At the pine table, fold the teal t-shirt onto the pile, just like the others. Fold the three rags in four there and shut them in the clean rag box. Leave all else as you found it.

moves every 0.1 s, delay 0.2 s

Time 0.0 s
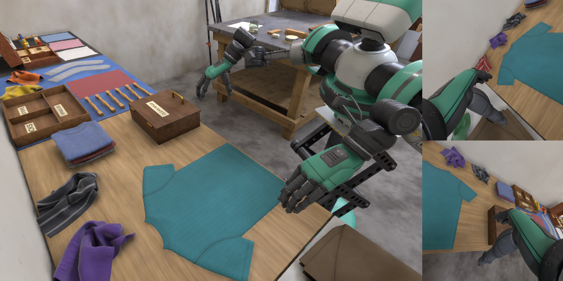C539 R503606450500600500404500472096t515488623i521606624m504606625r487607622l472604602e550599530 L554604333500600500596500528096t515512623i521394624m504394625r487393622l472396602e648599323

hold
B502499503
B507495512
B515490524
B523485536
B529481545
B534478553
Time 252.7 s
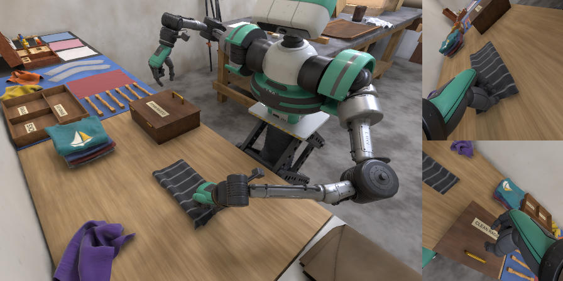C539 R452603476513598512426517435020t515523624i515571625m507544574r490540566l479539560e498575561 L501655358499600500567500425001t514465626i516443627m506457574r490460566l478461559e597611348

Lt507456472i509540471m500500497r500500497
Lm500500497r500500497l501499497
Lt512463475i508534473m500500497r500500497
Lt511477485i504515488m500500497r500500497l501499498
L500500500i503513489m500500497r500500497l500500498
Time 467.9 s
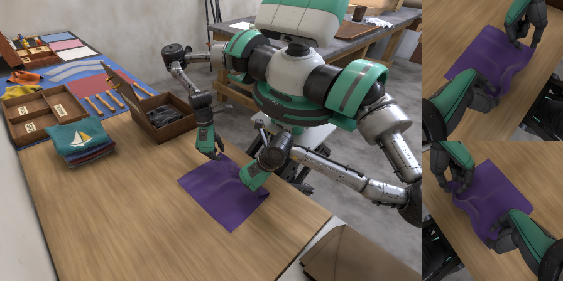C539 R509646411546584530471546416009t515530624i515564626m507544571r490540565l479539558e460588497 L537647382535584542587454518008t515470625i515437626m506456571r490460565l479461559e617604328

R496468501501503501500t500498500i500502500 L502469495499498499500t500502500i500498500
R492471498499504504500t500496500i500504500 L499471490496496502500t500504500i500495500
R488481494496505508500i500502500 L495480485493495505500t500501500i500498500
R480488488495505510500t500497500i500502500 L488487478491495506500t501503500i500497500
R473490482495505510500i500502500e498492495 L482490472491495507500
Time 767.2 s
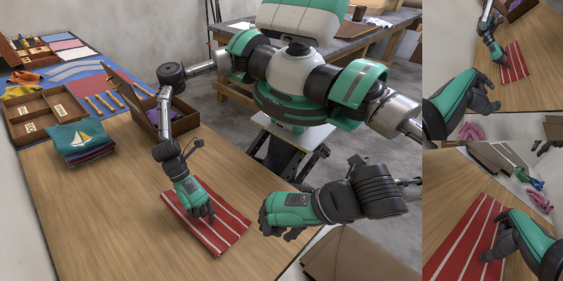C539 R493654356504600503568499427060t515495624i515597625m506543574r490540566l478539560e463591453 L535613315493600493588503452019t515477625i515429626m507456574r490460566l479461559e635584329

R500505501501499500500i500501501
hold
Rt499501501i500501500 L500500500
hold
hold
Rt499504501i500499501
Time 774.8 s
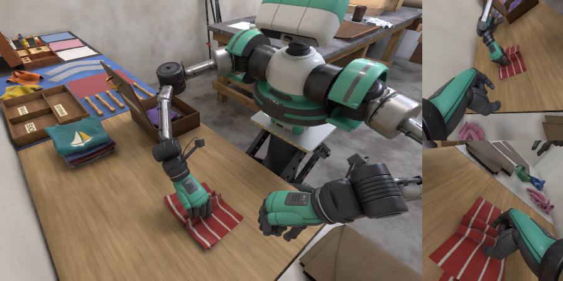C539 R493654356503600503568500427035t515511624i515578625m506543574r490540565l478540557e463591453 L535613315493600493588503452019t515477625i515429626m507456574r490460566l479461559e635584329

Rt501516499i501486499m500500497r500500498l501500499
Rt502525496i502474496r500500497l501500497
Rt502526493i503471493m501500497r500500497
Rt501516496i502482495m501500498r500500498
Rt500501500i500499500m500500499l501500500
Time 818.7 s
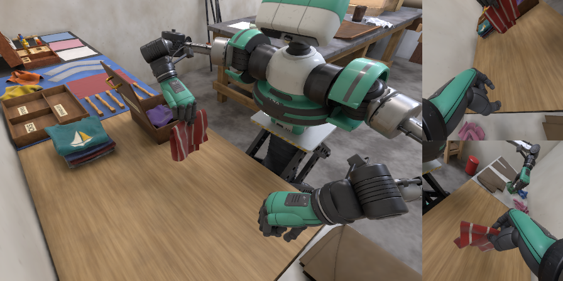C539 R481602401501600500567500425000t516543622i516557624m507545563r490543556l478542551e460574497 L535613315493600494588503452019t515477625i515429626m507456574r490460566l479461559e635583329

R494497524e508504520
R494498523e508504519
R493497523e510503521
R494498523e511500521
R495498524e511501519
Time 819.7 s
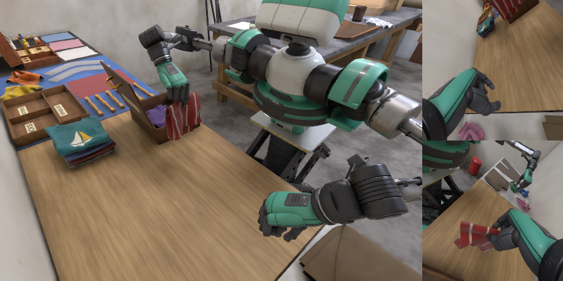C539 R474600426500600500567500425000t516543622i516557624m507545563r490543556l478542551e470575520 L535613315493600494588503452019t515477625i515429626m507456574r490460566l479461559e635584329

R499500507
hold
hold
hold
R500499500
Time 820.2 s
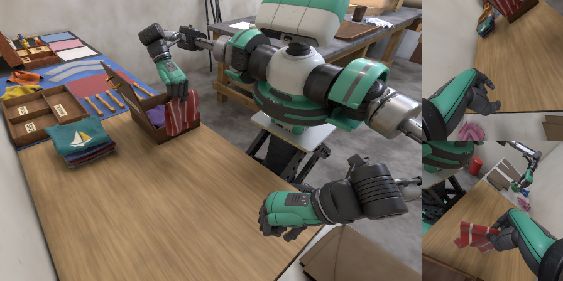C539 R472600430500600500567500425000t516543622i516557624m507545563r490543556l478542551e474576524 L535613315493600493588503452019t515477625i515429626m507456574r490460566l479461559e635584329

hold
hold
hold
hold
hold
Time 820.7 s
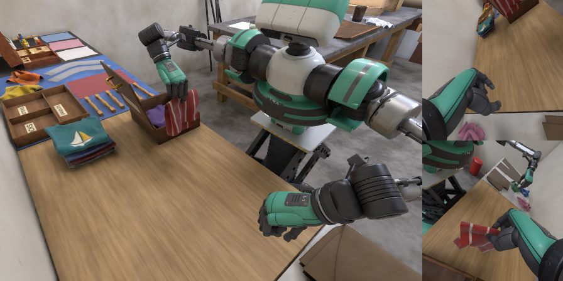C539 R472600430500600500566500425000t516543622i516557624m507545563r490543556l478542551e473576524 L535613315493600493588503452019t515477625i515429626m507456574r490460566l479461559e635584329

hold
hold
hold
hold
hold
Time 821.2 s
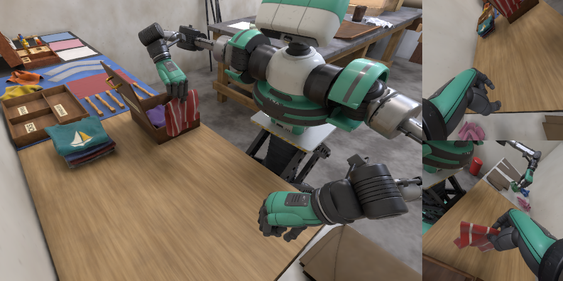C539 R472600430500600500566500425000t516543622i516557624m507545563r490543556l478542551e473576524 L535613315493600493588503452019t515477625i515429626m507456574r490460566l479461559e635584329

hold
hold
R498499504
R496498508
R494498513499500501500
R493498516
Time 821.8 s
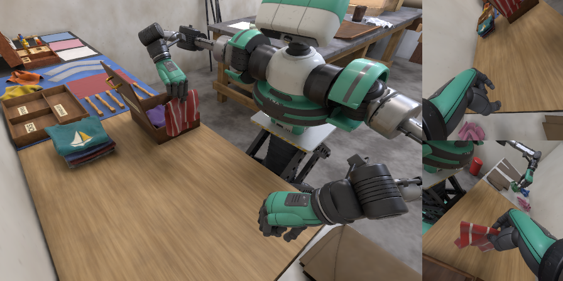C539 R472600431500600500567500425000t516543622i516557624m507545563r490543556l478542551e474576524 L535613315493600493588503452019t515477625i515429626m507456574r490460566l479461559e635584329

R492498518
R492498518
R492498517500500500500
R491498517499500501500
R491499517
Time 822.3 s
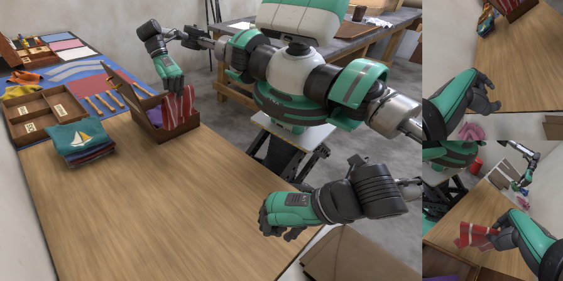C539 R468599439499600499566500425000t516543622i516557624m507545563r490543556l478542551e478576530 L535613315493600493588503452019t515477625i515429626m507456574r490460566l479461559e635584329

R491499517
R491499517500500501500
R491499517
R490500518
R490501518499500500500
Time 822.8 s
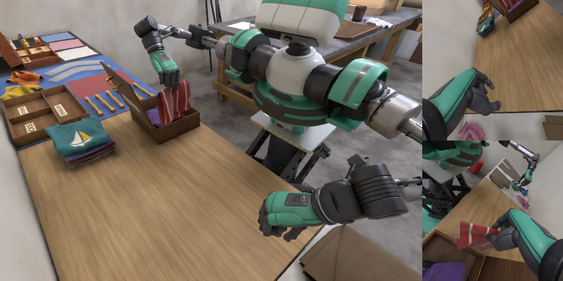C539 R462598448498600498567500425000t516543622i516557624m507545563r490543556l478542551e483577534 L535613315493600493588503452019t515477625i515429626m507456574r490460566l479461559e635584329

R489501519
R489502519500500501500
R490503516
R491504514
R493507510500500500500
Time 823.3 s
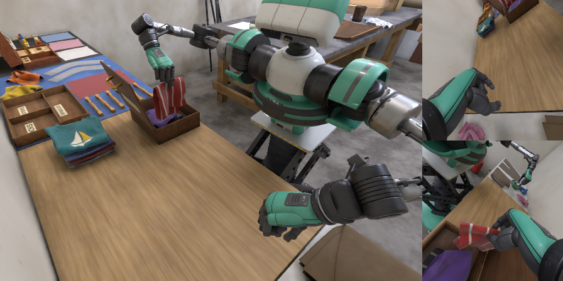C539 R456599457497600497566500425000t516543622i516557624m507545563r490543556l478542551e487577538 L535613315493600493588503452019t515477625i515429626m507456574r490460566l479461559e635584329

R495511507499500500500
R496516505
R497519505499500499500e504504503
R495517506498500499500
R492512509497500499500
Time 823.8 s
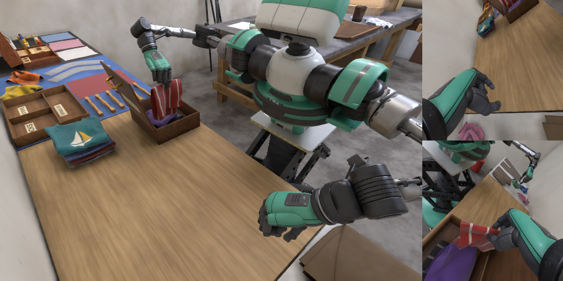C539 R452604462497600496567499425000t516543622i516557624m507545563r490543556l478542551e490577539 L535613315493600493588503452019t515477625i515429626m507456574r490460566l479461559e635584329

R490509512497500498500
R488506515497500497500t505536477
R487506516497500497500
R488505515497500497500
R488505515497500497500
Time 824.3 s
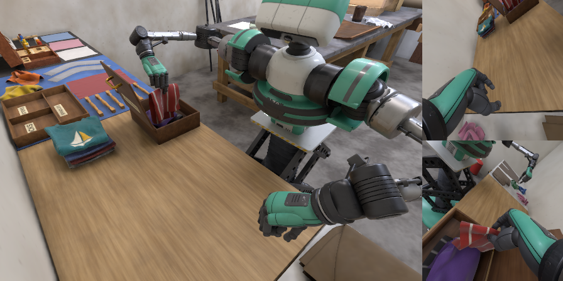C539 R448611468500600492566493426000t516543622i516557624m507545563r490543556l478542551e491578540 L535613315493600493588503452019t515477625i515429626m507456574r490460566l479461559e635583329

R488505515496500497500
R488507514496500497500
R488508514496500497500
R489509513496500497500
R489510513496500497500
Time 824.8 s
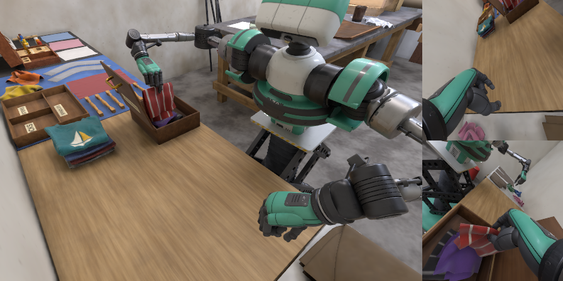C539 R441614475506599485566485426000t516543622i516557624m507545563r490543556l478542551e491578540 L535613315493600493588503452019t515477625i515429626m507456574r490460566l479461559e635583329

R490512513496500497500
R490513512496500497500
R491513511496500497500
R491514511497500497500
R491514510496500497500
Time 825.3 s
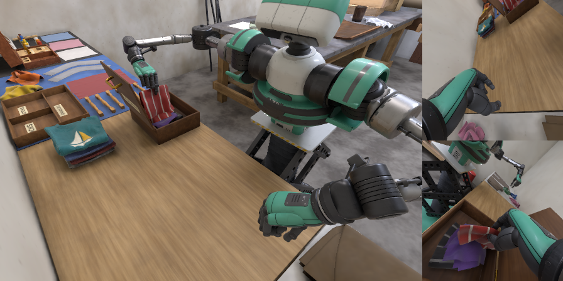C539 R435620481513597477565475428000t516543622i516557624m507545563r490543556l478542551e488579538 L535613315493600493588503452019t515477625i515429626m507456574r490460566l479461559e635583329

R492515510496500496500
R493516509496500496500
R493517509496501497500
R494517508496500497500
R495516507497500497500
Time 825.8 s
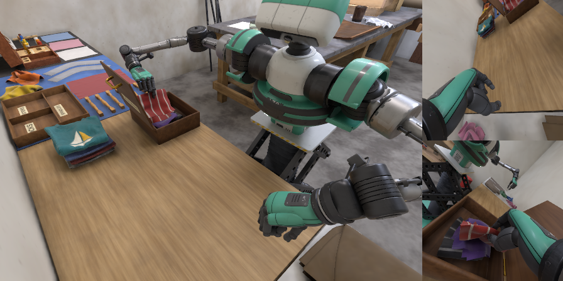C539 R431628486519594471563465430000t516543622i516557624m507545563r490543556l478542551e483579534 L535613315493600493588503452019t515477625i515429626m507456574r490460566l479461559e635583329

R496513505498500498500
R497510503498500499500
R498505502
R500502500
hold
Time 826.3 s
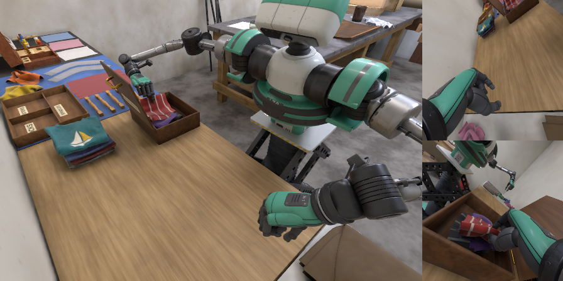C539 R428636489524591465561458432000t516543622i516557624m507545563r490543556l478542551e478581530 L535613315493600493588503452019t515477625i515429626m507456574r490460566l479461559e635583329

hold
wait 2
R500500501
R499502501
R499504502
R499505502
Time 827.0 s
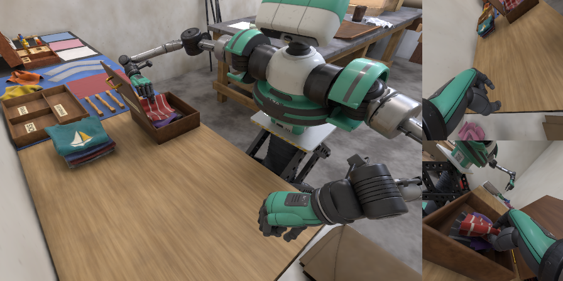C539 R428637489524591465561458432000t516543622i516557624m507545563r490543556l478542551e478581529 L535613315493600493588503452019t515477625i515429626m507456574r490460566l479461559e635583329

R498505502501500500500
R498505502
R499504502
R500503501
hold
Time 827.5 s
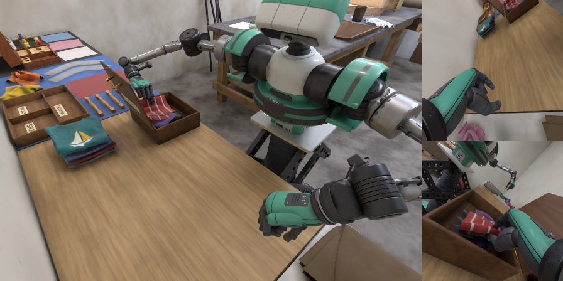C539 R427639490524591466561459432000t516543622i516557624m507545563r490543556l478542551e477581528 L535613315493600493588503452019t515477625i515429626m507456574r490460566l479461559e635583329

hold
hold
R499500500501501500500t505536478
R499500501501501501500t504531483i507468482m500500501r500500501l500500501
R499500501501500501500t501512495i503484494m500500502r500500503l501499504
R499499502502500502500t499494501i500500501m500497508r500498508l501498506
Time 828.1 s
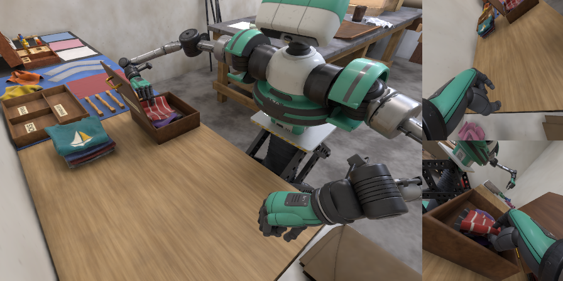C539 R427640491523591466560459431000t516543622i516557624m507545563r490543556l478542551e476582528 L535613315493600493588503452019t515477625i515429626m507456574r490460566l479461559e635583329

R498498502502500502500t499486502i499509501m500499507r500499505l501498506
R497496504502500502500t498489502i498507501
R496494505502500501500t499489501i498509501m500500502r500500502
R496491506502500501500t500495501i500503501m499499503l500500501
R495491506502500502500t500493500i500502500m499500502r500500502l500500501
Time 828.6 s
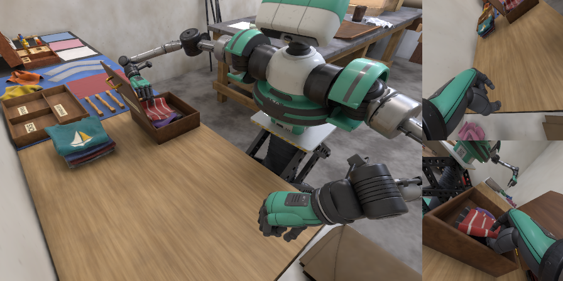C539 R426640492520593469561463430005t515532624i516562625m507543570r490541563l479539558e477581528 L535613315493600493588503452019t515477625i515429626m507456574r490460566l479461559e635583329

R495491505m500500502r500500502
R497490504501500501500m500501502
R497489504t500496501r500499501
R497489503501500501500
R498490502502500501500t500501500
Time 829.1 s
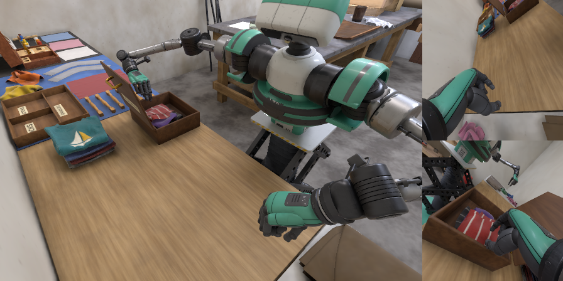C539 R424635495518594472562467429012t515527624i515566625m506543574r490541566l478539559e477580529 L535613315493600493588503452019t515477625i515429626m507456574r490460566l479461559e635584329

R500489501502499501500
R500489501502500501500t500502500
R500489500502500502500
R501489500502500502500
R502489500502500502500
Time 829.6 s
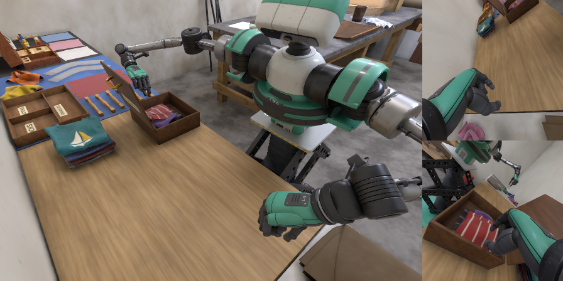C539 R423629496516595474563470428013t515526624i515566625m506544575r490540566l478539559e478580529 L535613315493600493588503452019t515477625i515429626m507456574r490460566l479461559e635583329

R503489501502500502500
R503489501503500502500
R503489500503500502500
R503489500502500502500
R504490501502500501500
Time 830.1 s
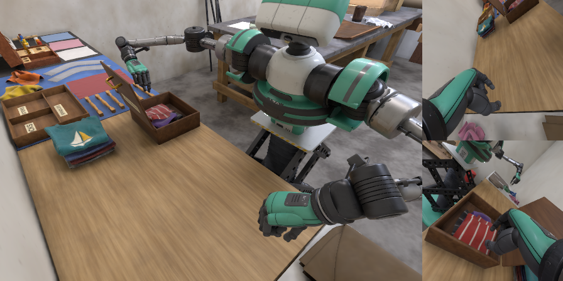C539 R423623496512597478564476427013t515527624i515566625m506544575r490540566l478539559e481579532 L535613315493600493588503452019t515477625i515429626m507456574r490460566l479461559e635584329

R505489501502500501500
R505489501502500502500
R504491500502499502500
R503494499e503503503
R502497500501500500500e501503502
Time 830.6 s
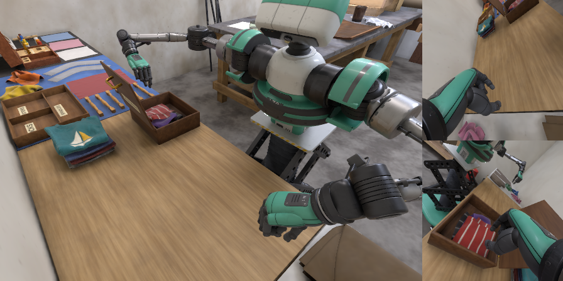C539 R425618497509598482565481426013t515527624i515566625m506544575r490540566l478539559e484578535 L535613315493600493588503452019t515477625i515429626m507456574r490460566l479461559e635584329

Re501502501
hold
hold
R501491498501502501500
R503481496504505501500
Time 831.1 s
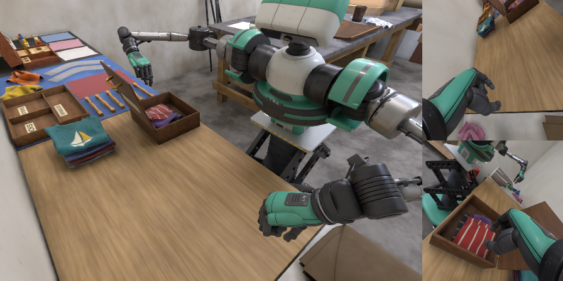C539 R426616497508598484565483426013t515527624i515566625m506544575r490540566l478539559e485579536 L535613315493600493588503452019t515477625i515429626m507456574r490460566l479461559e635584329

R505470494506509502500
R506463493508511502500
R506461492508512502500
R506463492508513502500
R505466491507514501500
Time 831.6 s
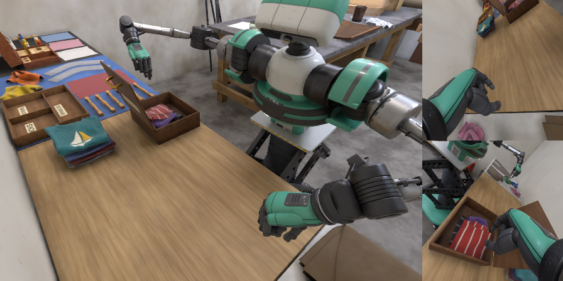C539 R427607495504599489558489419013t515527624i515566625m506544575r490540566l478539559e487578537 L535613315493600493588503452019t515477625i515429626m507456574r490460566l479461559e635584329

R504467490505515499500
R502467488503515497500
R500467485503516496500
R498468483502516496500
R496470481502516496500
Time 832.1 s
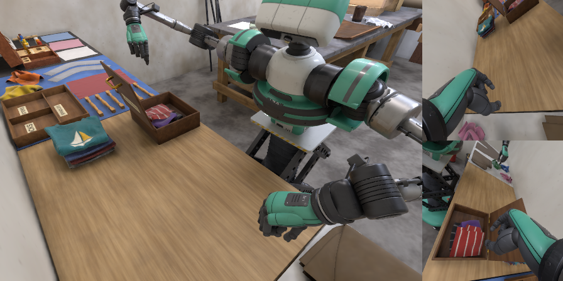C539 R430586490503600501533500406013t515527624i515566625m506544575r490540566l478539559e486577537 L535613315493600493588503452019t515477625i515429626m507456574r490460566l479461559e635584329

R494472480502517496500
R493475480502517496500
R493480479502516496500
R492485479503516496500
R490491479503516496500
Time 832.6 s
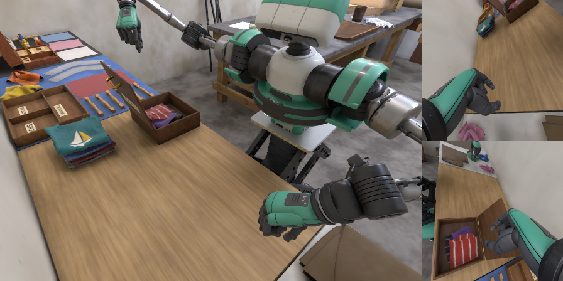C539 R429570480511599502503502400013t515527624i515566625m506544575r490540566l478539559e479574530 L535613315493600493588503452019t515477625i515429626m507456574r490460566l479461559e635584329

R489496478503516496500
R486498475503516496500e491493486
R483498473504516495500e488489482
R481498472504515495500
R480499471504515495500
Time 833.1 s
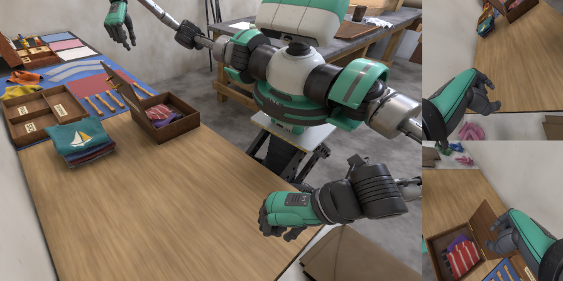C539 R424565468520598503475508404013t515527624i515566625m506544575r490540566l478539559e473571523 L535613315493600493588503452019t515477625i515429626m507456574r490460566l479461559e635584329

R479499471504516495500
R479499473504516495500
R479499477504515496500
R480501480504515495500t500501500
R480508484506513494500
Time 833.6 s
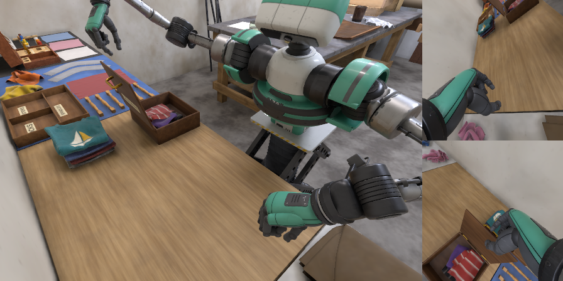C539 R414565453531595503450519416013t515527624i515566625m506544575r490540566l478539559e465566509 L535613315493600493588503452019t515477625i515429626m507456574r490460566l479461559e635584329

R480518488508510493500
R480530491509509492500i500499500
R481538493509509492500
R484535496508507493500
R489526499506505495500
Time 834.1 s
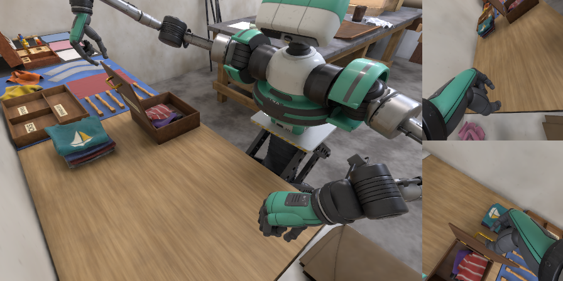C539 R404572444544590506436536432012t515528624i515566625m506544575r490540566l478539559e461562494 L535613315493600493588503452019t515477625i515429626m507456574r490460566l479461559e635584329

R495513500
R499504500501501500500
hold
hold
hold
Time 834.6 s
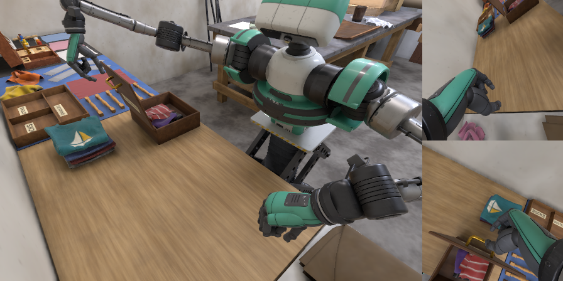C539 R400583443552585511434547441012t515528624i515566625m506544575r490540566l478539559e459564487 L535613315493600493588503452019t515477625i515429626m507456574r490460566l479461559e635584329

R501502501
R502503502501500499500
R503504503
R503504502501500499500t500505499i500496499m500500499r500500499
R503505502t500501500i500499500m500500499r501500500
